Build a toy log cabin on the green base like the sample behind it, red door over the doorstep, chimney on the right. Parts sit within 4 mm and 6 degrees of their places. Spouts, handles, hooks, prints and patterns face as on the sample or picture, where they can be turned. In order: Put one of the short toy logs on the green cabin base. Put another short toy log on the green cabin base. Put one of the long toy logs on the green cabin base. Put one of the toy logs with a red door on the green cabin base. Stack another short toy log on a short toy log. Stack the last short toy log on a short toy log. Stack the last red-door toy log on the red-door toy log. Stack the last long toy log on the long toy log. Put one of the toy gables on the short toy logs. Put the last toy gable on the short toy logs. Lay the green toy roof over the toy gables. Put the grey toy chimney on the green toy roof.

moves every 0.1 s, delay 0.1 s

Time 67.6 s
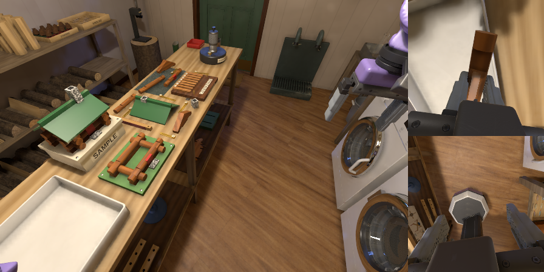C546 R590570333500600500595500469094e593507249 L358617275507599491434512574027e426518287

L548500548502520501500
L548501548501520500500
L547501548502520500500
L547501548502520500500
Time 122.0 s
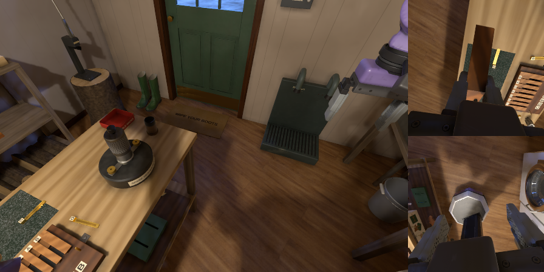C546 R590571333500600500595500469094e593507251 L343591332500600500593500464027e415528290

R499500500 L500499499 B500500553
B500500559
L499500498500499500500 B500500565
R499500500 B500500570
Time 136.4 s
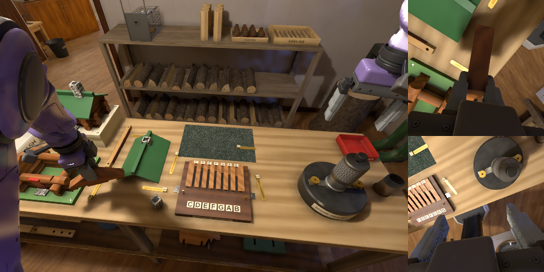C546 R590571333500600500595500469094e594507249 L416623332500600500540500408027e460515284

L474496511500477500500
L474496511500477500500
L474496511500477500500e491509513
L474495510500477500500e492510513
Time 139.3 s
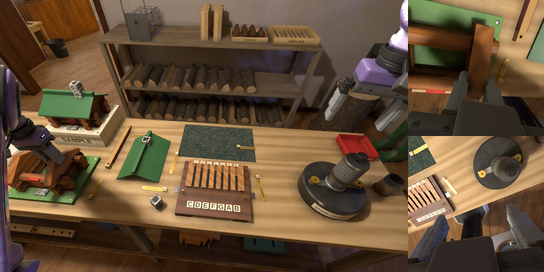C546 R590570333500600500595500469094e594507249 L381628345515599498598485491027e431533301

L497500500
L498500500500500501500
L500501500501500504500
L501502500501500508500e519500504
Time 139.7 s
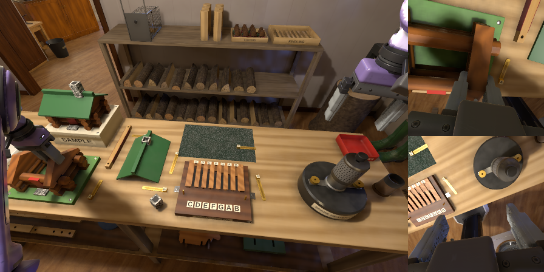C546 R590570333500600500595500469094e594507249 L380628345514599498599486491027e431533302

L503502499501500510500
L504502500501500509500
L504502499501500507500
L503502499500500505500
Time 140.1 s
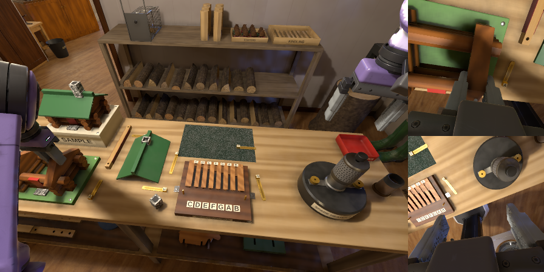C546 R590570333500600500595500469094e594507249 L381629345503600500600497491027e439532303

hold
L501501500
hold
hold
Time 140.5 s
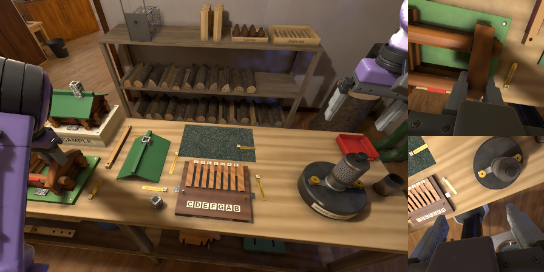C546 R590570333500600500595500469094e594507249 L381630345500600500600500491027e441532303

L500500500500500500519
hold
L500499500
L500496500
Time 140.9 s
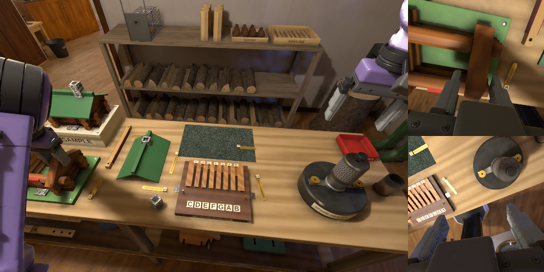C546 R590570333500600500595500469094e594507249 L381630345500600500600500491046e441533303

L500485500
L502472500
L510457502e514481487
L521449503e522479484
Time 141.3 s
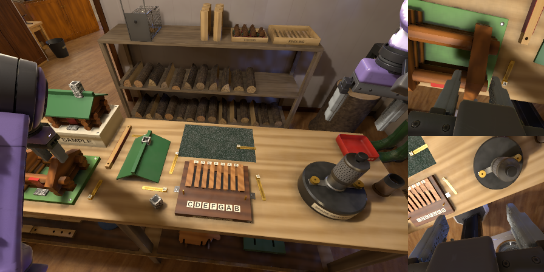C546 R590570333500600500595500469094e594507249 L383621346500600500600500491046e443529300

L535450506e530479482
L546457508e534482481
L555468510e537487482
L560479511e533489481
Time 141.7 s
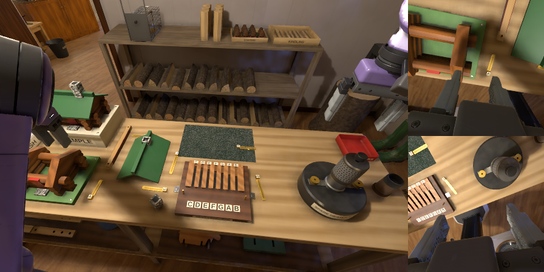C546 R590571333500600500595500469094e594507250 L400604349499600500600501491046e455522294

L563490512e524488480
L565498512e514486480
L564508512e507488484
L562517511e502492489
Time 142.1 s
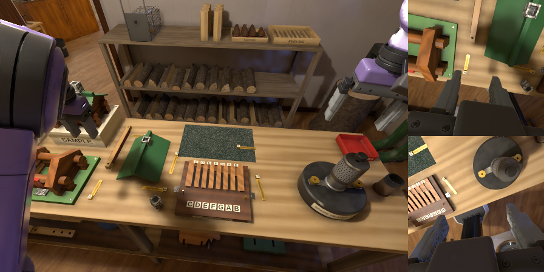C546 R590571333500600500595500469094e594507250 L423604353499600500600501491046e462518287

L558527510e498497497
L553533510e498502503
L542532508e498505507
L530526506e498506508
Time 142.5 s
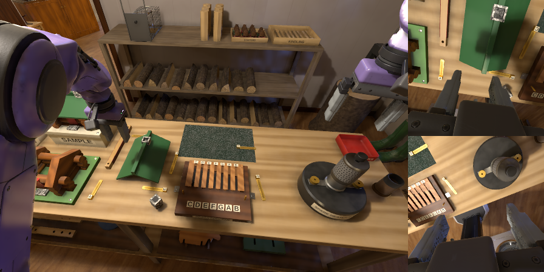C546 R590570333500600500595500469094e594507249 L439614356499600500600501491046e462518287

L517516503e497503505
Le498501502
hold
hold
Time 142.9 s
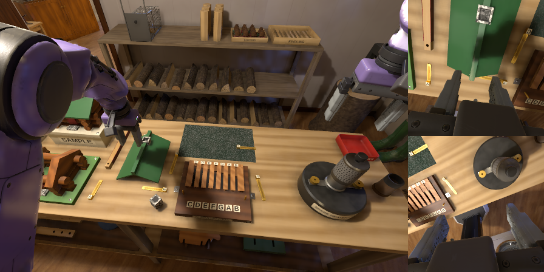C546 R590570333500600500595500469094e594507249 L444618357500600500600500491046e461519288

hold
L500510510500500500480
L501522520
L502536529
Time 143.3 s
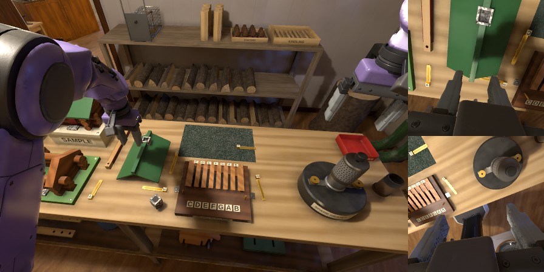C546 R590570333500600500595500469094e594507250 L444621361500600500600500491026e461521292

L502544531
L502545523
L501541512
L500531503
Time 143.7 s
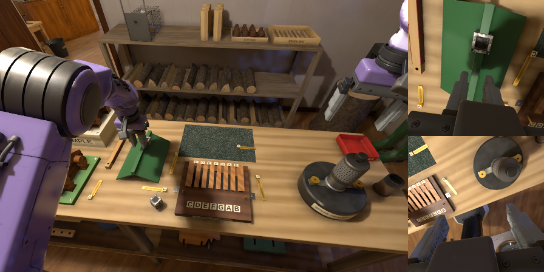C547 R590571333500600500595500469094e594507249 L444636368500600499600500491026e459533302

L500523500
L500513500
hold
hold
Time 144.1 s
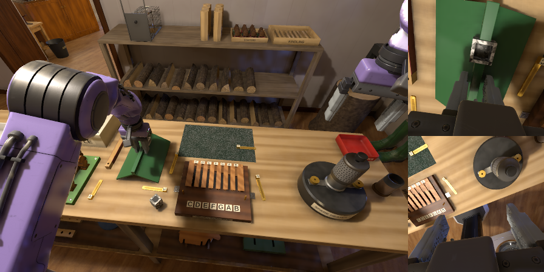C546 R590570333500600500595500469094e594507249 L444643369500600500600500491026e458536304

L500500500501500499480
hold
L500499499500500500500
hold
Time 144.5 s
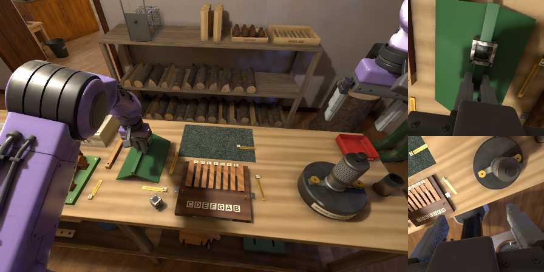C546 R590570333500600500595500469094e594507249 L444643369500600500600500491014e458536304

hold
hold
L500486500
L500471500e504486490
L498453500500501500500e503477484
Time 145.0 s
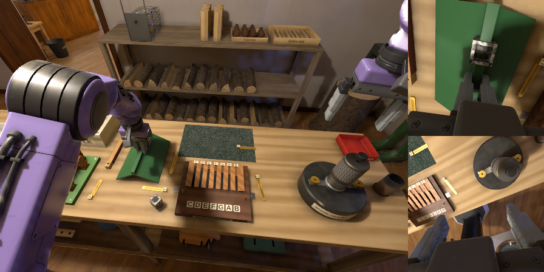C547 R590570333500600500595500469094e594507249 L444640369500600500600500491014e459534302

L495443498500503500500e499473480
L486439496500508500500e492471479
L478441493500512500500
L469446491500517500500
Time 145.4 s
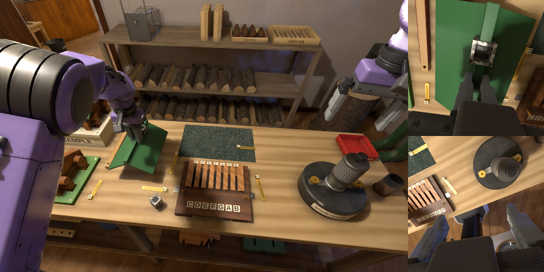C546 R590571333500600500595500469094e594507249 L441621368500600500599500485014e457524295

L463451490500520500500
L460458490500522500500
L460465490500522500500
L461474489500522500500
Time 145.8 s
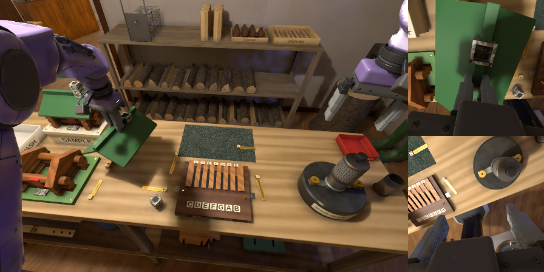C546 R590571333500600500595500469094e594507249 L428604365500600501592500461014e447516289

L461481489500521500500
L461489489500521500500
L461494490500522500500
L461498490500522501500e476500495
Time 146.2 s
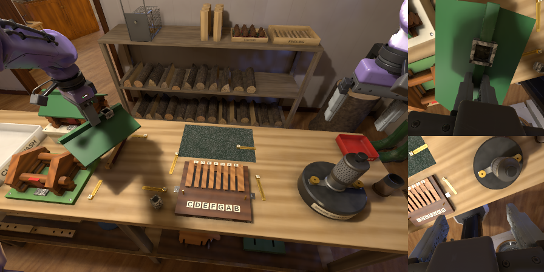C546 R590571333500600500595500469094e594507249 L413597360501600500576500435014e437514285

L461499490500522501500e476501495
L461499489500522501500e475502494
L462499489500522500500e473503493
L461500489500522500500
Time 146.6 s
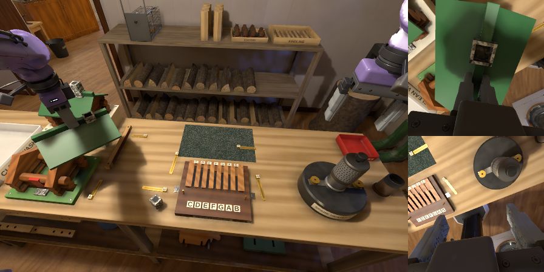C546 R590570333500600500595500469094e594507249 L400597357500600500557500418014e428515282

L461501489500521500500
L461503489500521500500
L461505489500521500500
L462507490500522501500
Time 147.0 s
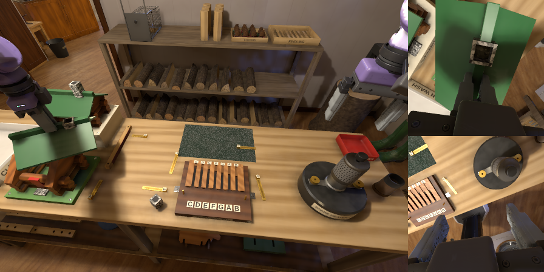C546 R590570333500600500595500469094e594507249 L386598353501600500533500406014e417517280

L461509490500522501500
L462511490500522500500
L463512490500521500500
L469511491501517500500
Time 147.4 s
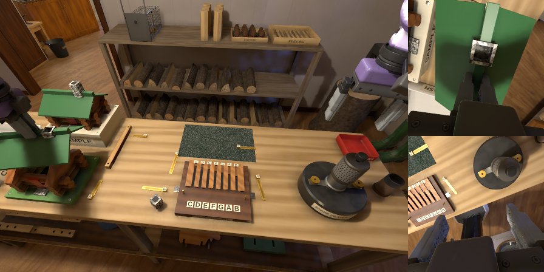C546 R590570333500600500595500469094e594507249 L372601349501600500506500400014e407522278

L477508493501513500500
L487504496
L495501498500503501500
hold
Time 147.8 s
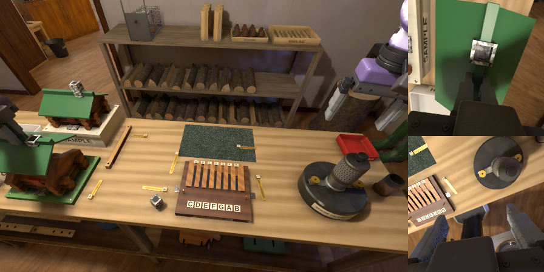C546 R590570333500600500595500469094e594507249 L364605347501600500491501400014e403525276

hold
hold
L500510500
L500521500
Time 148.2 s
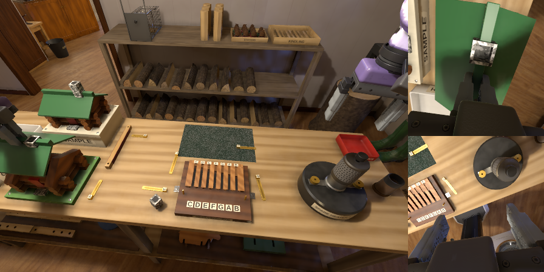C546 R590570333500600500595500469094e594507249 L364605347500600500491500400014e403525277

L501530500
L501530500
L501524500
L500517500500500500500
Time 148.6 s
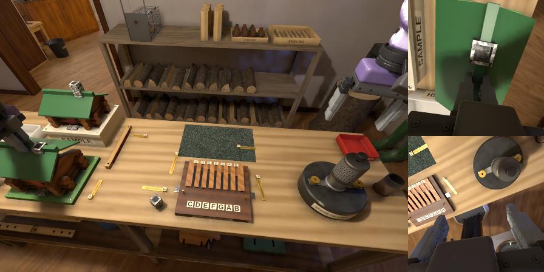C546 R590570333500600500595500469094e594507249 L364615347500600500491500400014e401528279

L501512499
L501510499
L501509500
L500508500
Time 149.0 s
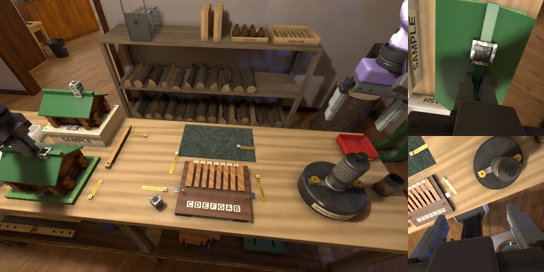C546 R590570333500600500595500469094e594507249 L364620347500600500491500400014e401529280

L500505500
hold
hold
L500501500500500500532
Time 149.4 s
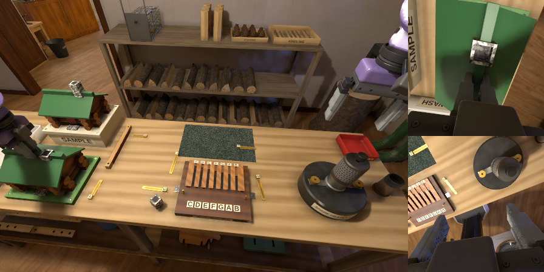C546 R590570333500600500595500469094e594507249 L364622347500600500491500400014e400530281

L500500500
L500499500
L500496500
L501485500
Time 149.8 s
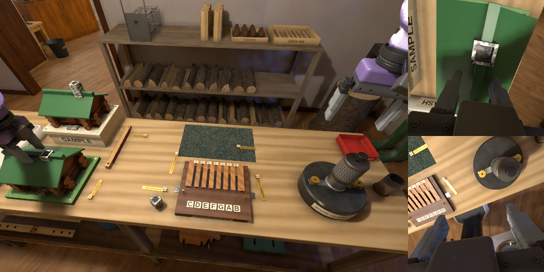C546 R590570333500600500595500469094e594507249 L364621347500600500491500400046e401530280

L504474499500501499500
L520466498500503499500
L538466495500506500500
L553471494500508500500
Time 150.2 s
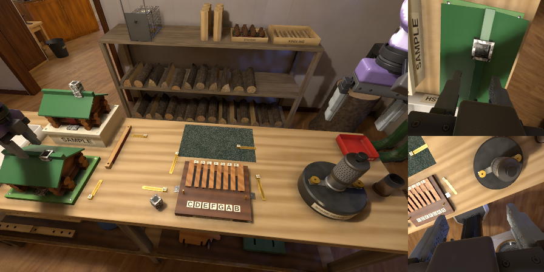C546 R591570333500600500595500469094e594507249 L368613347501600500489500401046e404524276

L561478493500509500500
L564485493499510500500
L564490493499510500500e528477488
L565494492499510499500e527480490
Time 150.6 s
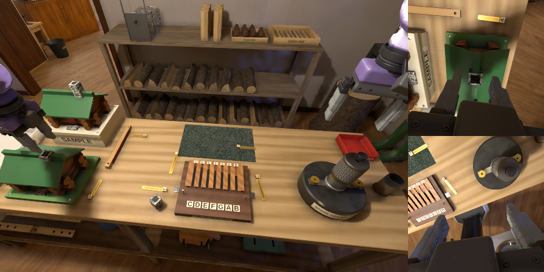C546 R590570333500600500595500469094e594507250 L389605345499600500477500403046e413514271

L565497492500510499500
L566499492500510499500
L566500493500510499500
L566502493500510499500
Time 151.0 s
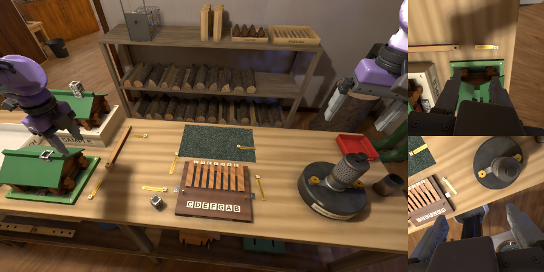C546 R590571333500600500595500469094e594507250 L413604342500600500466500406046e422509268

L565506493500510500500
L564513493500510500500
L561520493499510499500
L558529493499509499500
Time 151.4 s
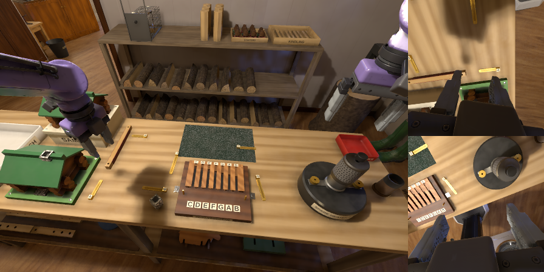C546 R590571333500600500595500469094e594507250 L436607340499600501454500411046e431507270

L553536494500508499500
L550542494500508499500e527509526
L546543495500507499500
L538538495500506499500
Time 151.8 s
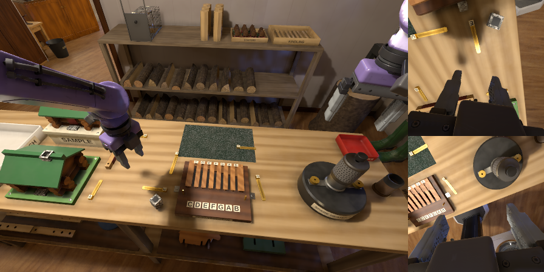C546 R590571333500600500595500469094e594507249 L455619338500600500445500416046e440510278

L529529497500504499500
L516517498
L507507499
hold
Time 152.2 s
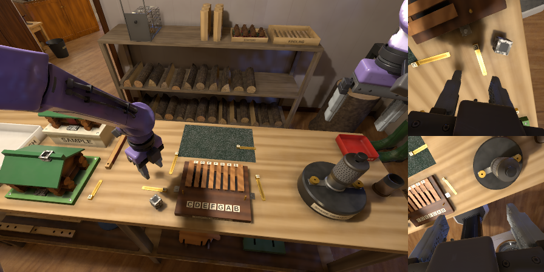C546 R590571333500600500595500469094e594507249 L464629337500600499441500419046e445513283

hold
hold
B499500500
B490500500
